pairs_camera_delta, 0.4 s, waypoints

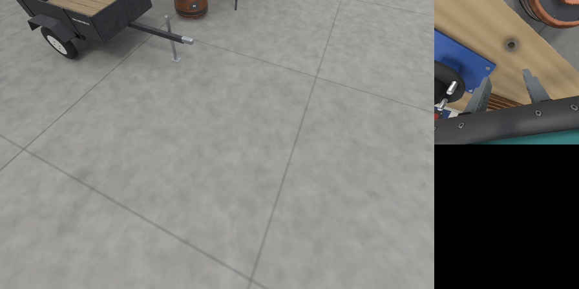R -134 -3220 2728, -7 30 95, -91 36 -19, 55. Base. Camera 1798, 0 -48 -88

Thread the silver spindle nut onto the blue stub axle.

position x=-15 y=+46 z=+59 rotation rx=-8.0 ry=-7.1 rz=-24.3 | base forward=+0 left=+0 turn_left=+0.0
